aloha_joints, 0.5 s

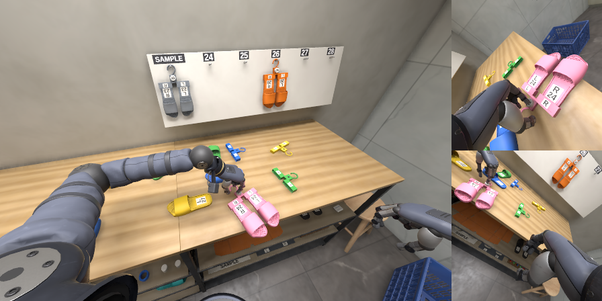R joints 67 93 -68 127 92 -50 -2, 419 -324 126, 1 2 -100, 82 57 2, 39, tips 15 20 124, 24 73 125, 6 74 125, -10 40 67, -21 39 59. L joints 58 51 -68 117 67 -58 3, 477 112 37, 3 1 -100, -53 85 -1, 16, tips 15 -25 124, 15 -69 127, 6 -43 74, -10 -40 66, -21 -39 60. Torso joints 671. Base. Head 19 40. Camera 130 28 543, 73 25 -64, 32 -95 0
[1.011, 0.889, -1.189, 2.039, 1.167, -1.007, 0.058, 0.17, 0.015, -0.025, 0.124, 0.015, -0.069, 0.127, 0.006, -0.043, 0.074, -0.010, -0.040, 0.066, -0.021, -0.039, 0.060, 1.173, 1.628, -1.194, 2.214, 1.605, -0.877, -0.028, 0.40, 0.015, 0.020, 0.124, 0.024, 0.073, 0.125, 0.006, 0.074, 0.125, -0.010, 0.040, 0.067, -0.021, 0.039, 0.059, 0.671, 0.000, 0.000, 0.000, 0.330, 0.697]

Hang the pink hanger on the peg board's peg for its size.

[1.065, 0.889, -1.199, 2.049, 1.199, -1.042, 0.076, 0.18, 0.015, -0.026, 0.124, 0.015, -0.069, 0.126, 0.006, -0.043, 0.074, -0.010, -0.040, 0.065, -0.021, -0.039, 0.060, 1.174, 1.628, -1.193, 2.214, 1.606, -0.879, -0.027, 0.40, 0.015, 0.020, 0.124, 0.024, 0.073, 0.125, 0.006, 0.073, 0.125, -0.010, 0.040, 0.066, -0.021, 0.040, 0.059, 0.671, 0.000, 0.000, 0.000, 0.332, 0.697]
